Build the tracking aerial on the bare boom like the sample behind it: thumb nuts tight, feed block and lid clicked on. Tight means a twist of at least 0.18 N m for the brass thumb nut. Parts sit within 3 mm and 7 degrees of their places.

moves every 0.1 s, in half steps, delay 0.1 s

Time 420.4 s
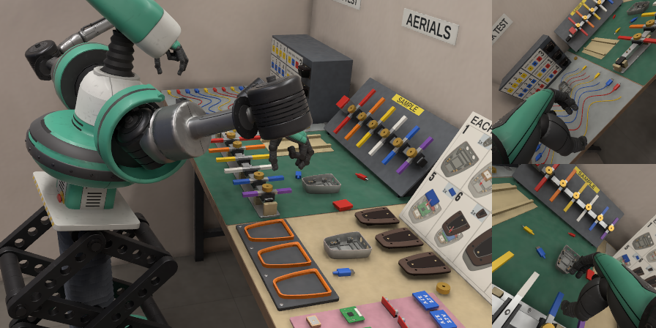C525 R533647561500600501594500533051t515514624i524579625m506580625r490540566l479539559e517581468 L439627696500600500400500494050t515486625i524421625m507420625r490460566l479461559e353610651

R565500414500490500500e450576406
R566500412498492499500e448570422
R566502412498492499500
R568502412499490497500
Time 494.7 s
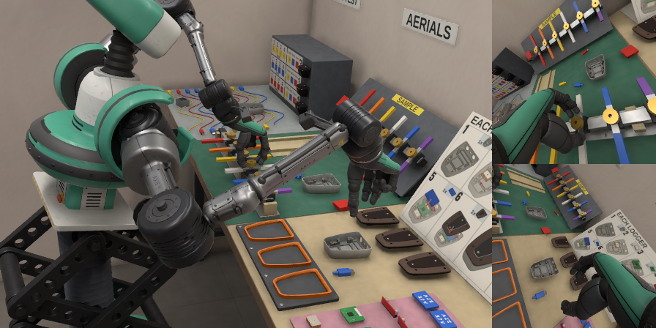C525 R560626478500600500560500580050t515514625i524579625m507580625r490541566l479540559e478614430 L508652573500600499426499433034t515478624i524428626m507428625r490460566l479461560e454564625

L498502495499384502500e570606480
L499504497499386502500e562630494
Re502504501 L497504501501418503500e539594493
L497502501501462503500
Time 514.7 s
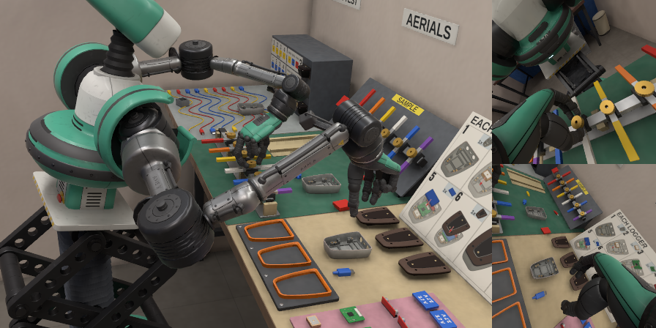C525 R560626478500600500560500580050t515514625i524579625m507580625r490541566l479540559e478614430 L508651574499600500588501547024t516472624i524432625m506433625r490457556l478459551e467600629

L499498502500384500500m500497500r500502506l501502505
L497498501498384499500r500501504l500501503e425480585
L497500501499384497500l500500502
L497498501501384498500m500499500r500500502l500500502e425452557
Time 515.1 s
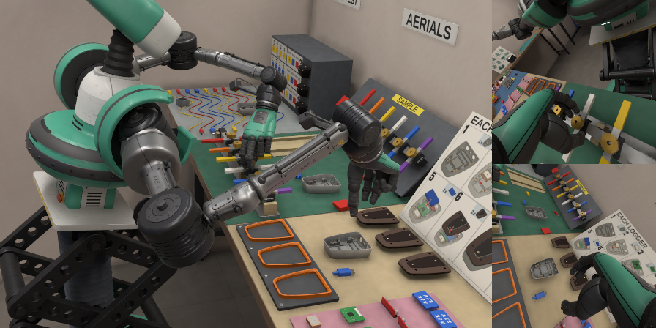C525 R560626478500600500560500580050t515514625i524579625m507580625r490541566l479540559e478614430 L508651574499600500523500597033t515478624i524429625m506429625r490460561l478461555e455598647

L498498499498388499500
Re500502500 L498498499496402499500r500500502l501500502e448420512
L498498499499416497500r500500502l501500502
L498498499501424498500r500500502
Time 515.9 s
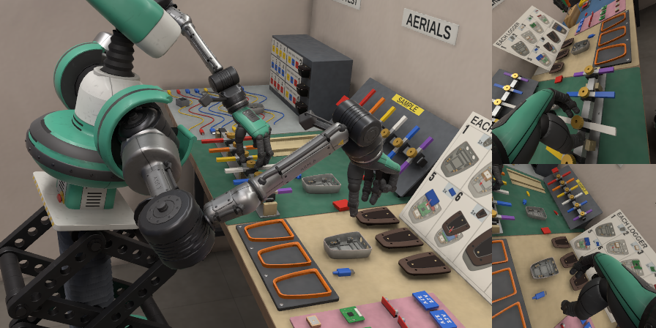C525 R560626478500600500560500580050t515514625i524579625m507580625r490541566l479540559e478615430 L507651574499600500415499552034t515478624i524429625m506428625r490460566l479461559e437564644

L500502500500410500500e534524494
L502498501500396500500
L503496497501388498500e555480424
L502496494501384498500
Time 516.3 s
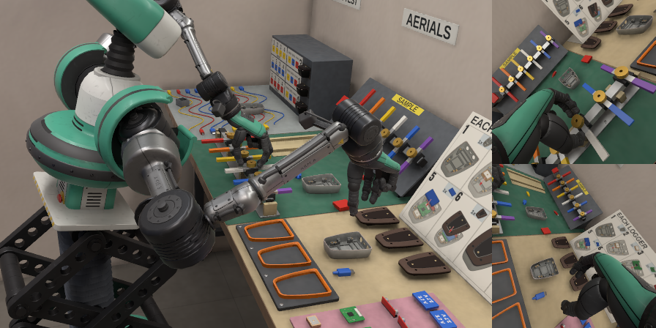C525 R560626479500600500560500580050t515514625i524579625m507580625r490541566l479540559e478615430 L507652574499600499401499488034t515478624i524429625m506428625r490460566l479461560e443564639

L501498496503384499500e559490403
L498502499502384501500
L499502497500384500500e562544438
L500504496499384502500e572596478
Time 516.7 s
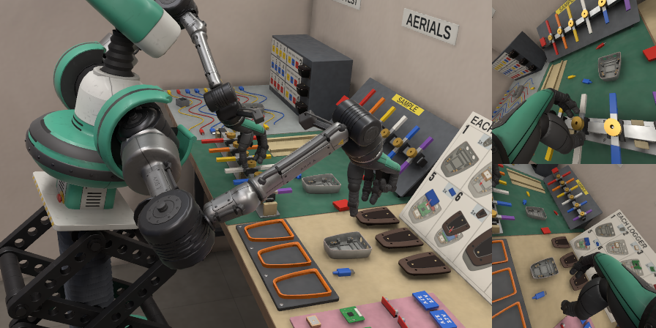C525 R560626478501600500560500580050t515514625i524579625m507580625r490541566l479540559e478615430 L508652574501600500443500418034t515478624i524429625m506428625r490460566l479461560e455562620

L499504497499384504500e575636501
L498502499500400504500e554630504
L497504501501444503500
hold
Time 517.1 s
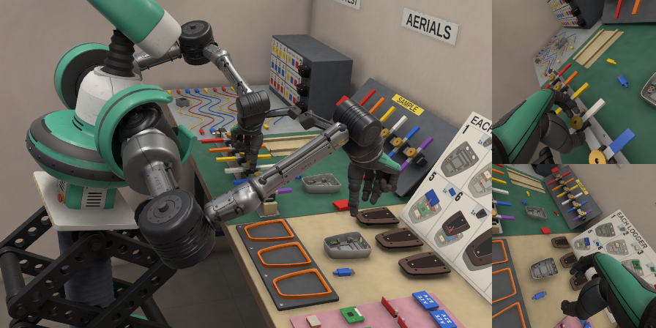C525 R560626479500600500560500580050t515514625i524579625m507580625r490541566l479540559e478615430 L508652573500600500514500401034t515478624i524429625m506428625r490460566l479461560e469585618

L496500499
hold
hold
L502500501499502502500t500499500i500501500m500501500
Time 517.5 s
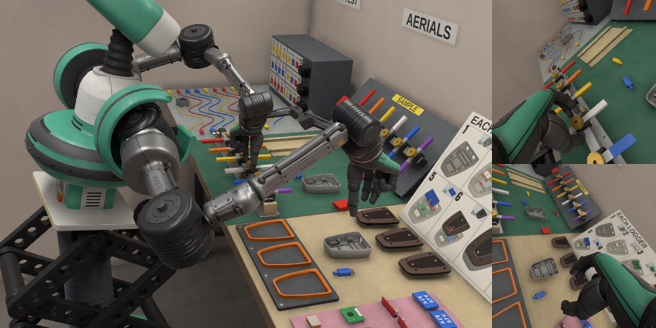C525 R560626478500600500560500580050t515514625i524579625m507580625r490541566l479540559e478615430 L508652573500600500517500401034t515478624i524429625m506428625r490460566l479461560e469588618

L502498501500504500500t500494500i500506500m500506500
L500498500500510500500t500489500i500511500m500511500
L498498499498516499500t500498500i499501500m500501500
L498498499498530499500t501488497i499505498m500505498r500500499l500499498
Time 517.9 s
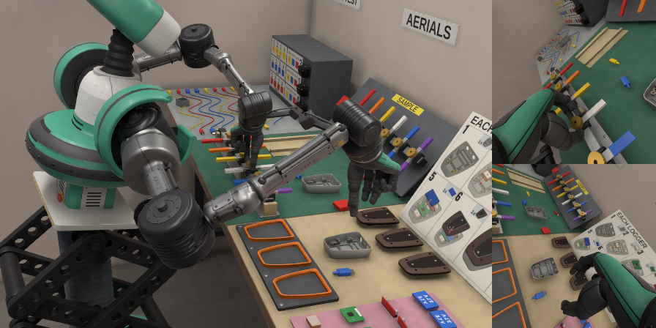C525 R560626478500600500560500580050t515514625i524579625m507580625r490541566l479540559e478615430 L508652573499600500512500401020t515471624i524436625m506435625r490460566l479461560e469587618

L500498500500548500500t502478492i498511496m499509495r500500497l501500497
L500498500500576500500t503470487i498516495m499514494l501500497e476460529
L499498502500600500500t503472488r500500497l501500497e461448547
L497498503500612500500t502472488i497515495m500513495r500500497
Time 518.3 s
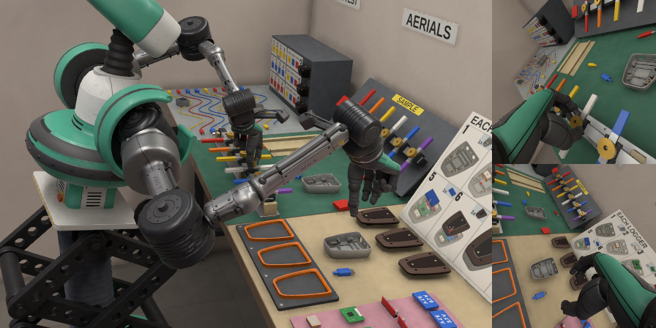C525 R560626478500600500560500580050t515514625i524579625m507580625r490541566l479540559e478615430 L508652573499600499468499405015t516467623i524436625m505436624r490460563l479461557e467583622

L497498503500616500500r500500497l500500498
L499498504500616500500r500500497l500500498
L499500504500616500500l500499498
L499500502498616499500r500499497l500499498
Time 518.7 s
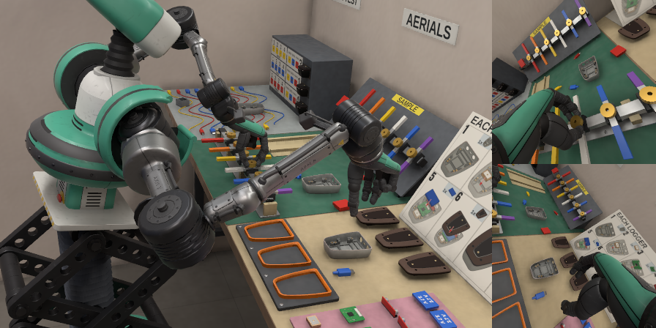C525 R560626478500600500560500580050t515514625i524579625m507580625r490541566l479540559e478615430 L507652573499600500408499462015t517467623i523436625m505437624r491460559l479461554e456580638

L501500503497614501500e430526576
L501498503497602501500
L501498503498590499500t501472488r499499499l500499499
L502498501498584499500
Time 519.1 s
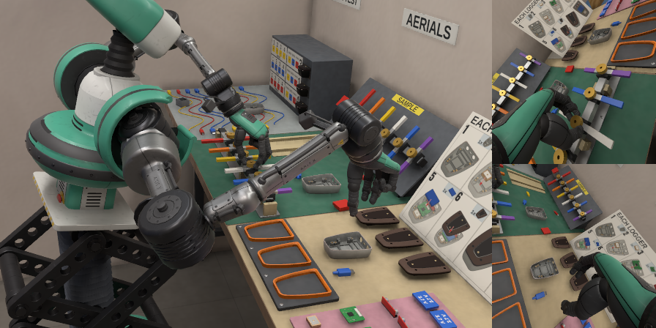C525 R560626479500600500560500580050t515514625i524579625m507580625r490541566l479540559e478615430 L507652574499600500408499539015t517467623i523436625m505437624r491459557l479460552e442585654

L504498501498582499500
L504498501498582499500t500472488r500499499l500499499e510564508
L503498499499590502500e525600501
L502500501499600502500e543600482
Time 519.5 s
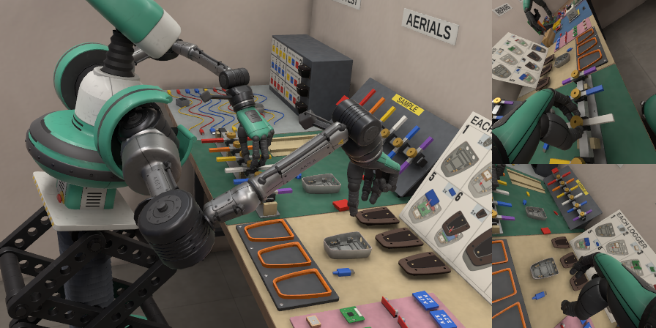C525 R560626479501600500560500580050t515514625i524579625m507580625r490541566l479540559e478615430 L508652574500600500446500584015t516467623i523436625m505437624r490458556l478458551e440594658

L502500501499610502500
L503498499499614502500
L501498498499616502500e574518430
L501498498499618502500e576496418
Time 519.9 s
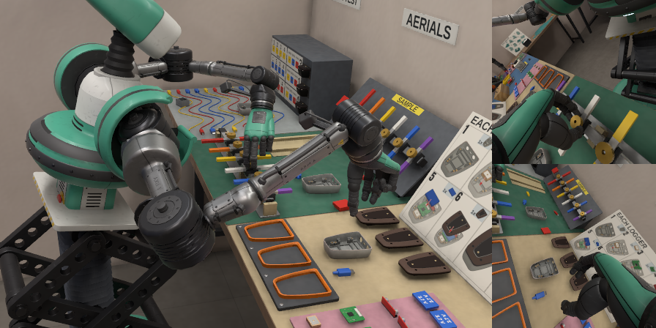C525 R560626478501600500560500580050t515514625i524579625m507580625r490541566l479540559e478615430 L508652574500600499523501597015t516467623i523436625m505437624r490458556l478458551e451610651

L501498496500618500500e573484410
L501498496502618501500t499473488r500499500e563480408
L500498496502618501500e552452409
L500498496502618501500e540438412
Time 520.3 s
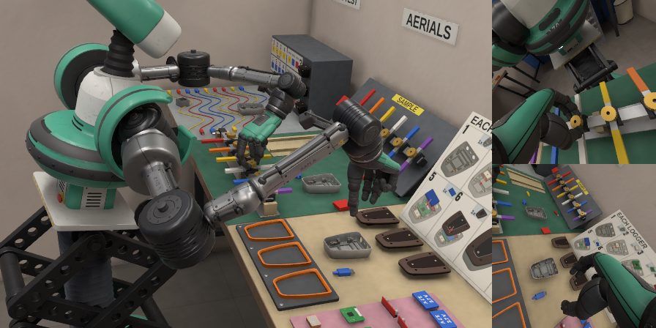C525 R560626479500600500560500580050t515514625i524579625m507580625r490541566l479540559e478615430 L508652574500600498589501547015t516467623i523436625m505437624r490457556l478458551e465608634

L499498497502600501500
L499496497504556501500e512482462
hold
L498498499502504501500
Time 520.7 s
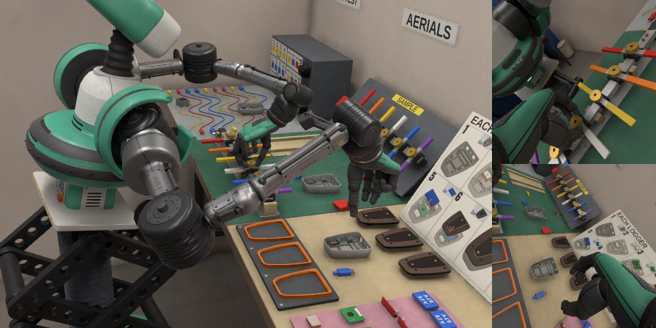C525 R560626478500600500560500580050t515514625i524579625m507580625r490541566l479540559e478615430 L508652574500600499600500492015t516467623i523436625m505437624r490457556l478458551e471600621

hold
hold
hold
L498496499500494500500t499477490i498514495m500511495
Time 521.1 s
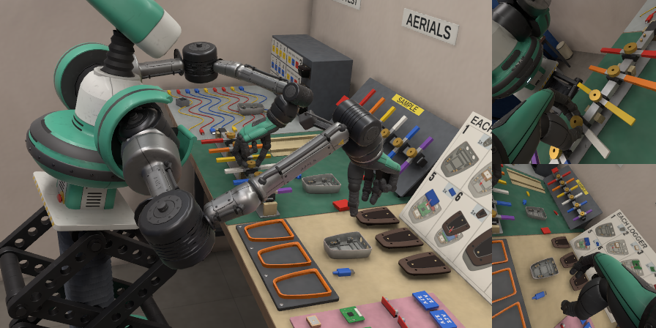C525 R560626478500600500560500580050t515514625i524579625m507580625r490541566l479540559e478615430 L508652574499600499600501491015t515467623i523436625m505437624r490457556l478458551e471599621

L498496499500486500500t499490497i499506498m500505498
L498496499500464500500t500501500i500499500m501500500
L498494499500438500500t501501500m500499500e486500535
L500494500500412500500t501501500i500498500m500499500
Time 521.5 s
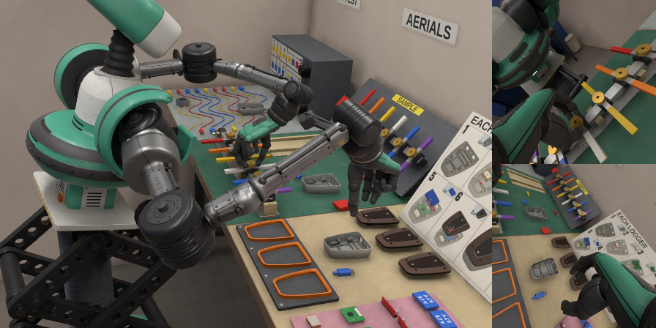C525 R560626479500600500560500580050t515514625i524579625m507580625r490541566l479540559e478615430 L508652574499600499600501510019t515470624i524435625m505435625r490457556l478458551e470600623

L499496502500394500500t501500500i500498500m500498500e460500577
L499500504500386500500t501503500i500495500m500495500
L497500503500384500500t501507500i500495500m500495500r500501502l500501501e436492589
L497500503498384499500i500497500m501496500r500502506l501502505
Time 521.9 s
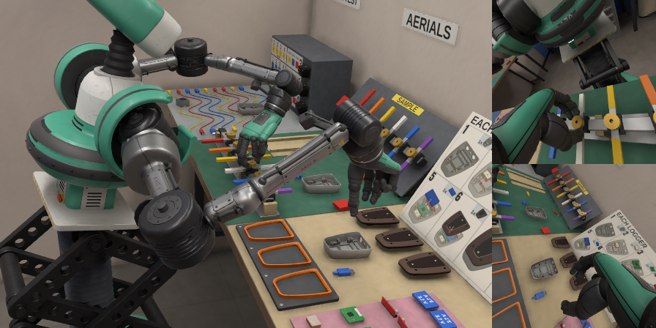C525 R560626478500600500560500580050t515514625i524579625m507580625r490541566l479540559e478615430 L508651574499600500565500576025t515472624i524431625m505432625r490457556l478458551e463600637

L499498502499384497500r500501504l500502504e424472576
L497500501501384498500r500503504l501502506
L497498501498386499500t500500501m500499501r500502504e431438540
L497498501498400499500l501500504
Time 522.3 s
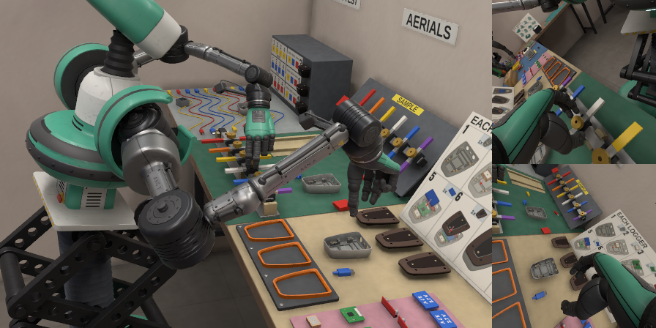C525 R560626479500600500560500580050t515514625i524579625m507580625r490541566l479540559e478615430 L508651574499600500486499599033t515478624i524429625m506429625r490460562l479461557e448594652

L498498499499414497500l500500502
L498500499499422497500r500499501e472402472
L498500499498428499500r500499501
L498500499500434500500r500499501
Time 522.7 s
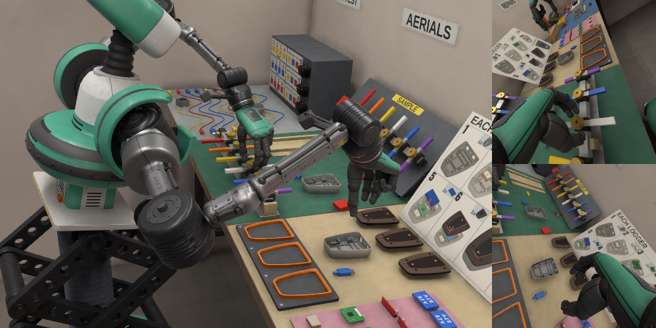C525 R560626479500600500560500580050t515514625i524579625m507580625r490541566l479540559e478615430 L508651574500600499430500572034t515478625i524429625m506428626r490460565l479461559e439577652

L498500499502436501500r500500501e502444456
L499502497502428501500e517500489
L501500498500410500500e534524494
L502498501498396499500
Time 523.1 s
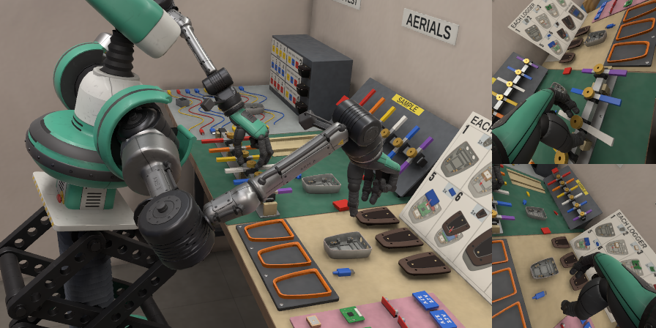C525 R560626478500600500560500580050t515514625i524579625m507580625r490541566l479540559e478615430 L507652574499600500404499528033t515478625i524429625m506428626r490460566l479461559e439565644

L503496499501390498500e555482429
L501498496503386499500
L500498496502384501500e561488401
L499500497500382500500
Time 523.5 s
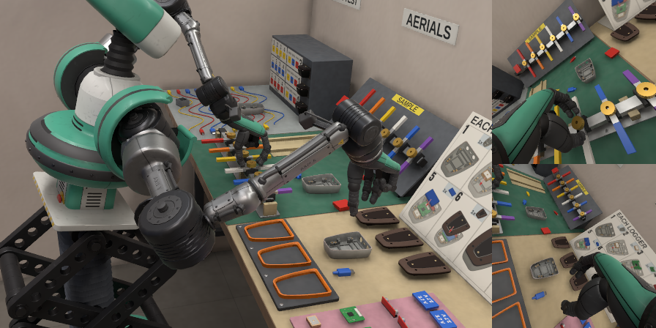C525 R560626478501600500560500580050t515514625i524579625m507580625r490541566l479540559e478615430 L507652573500600499413499450033t515478625i524429625m506428626r490460566l479461559e450564632

L501502498500382500500e558530426
L499504497501384503500e567580464
L500502496501384503500e572626491
L498502499501398503500e556622494
